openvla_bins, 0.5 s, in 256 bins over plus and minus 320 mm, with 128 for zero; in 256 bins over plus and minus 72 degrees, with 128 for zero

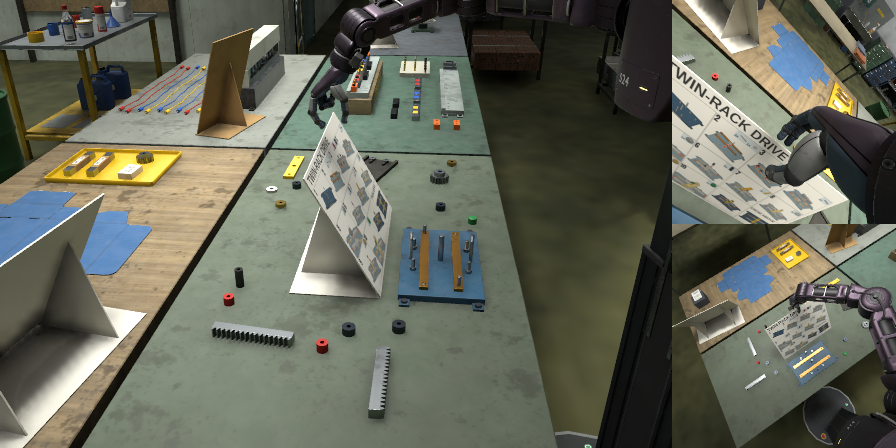R -7 -223 1353, 23 88 43, -96 14 23, 36, tips 13 15 104, 20 63 105, 5 64 105, -8 34 55, -18 33 50. Base. Camera 739, -2 -89 -46

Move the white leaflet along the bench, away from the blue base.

121 143 136 128 128 129 92 128 130 128 128 126 128 128 126 128 128 128 128 128 128 128 128 128 128
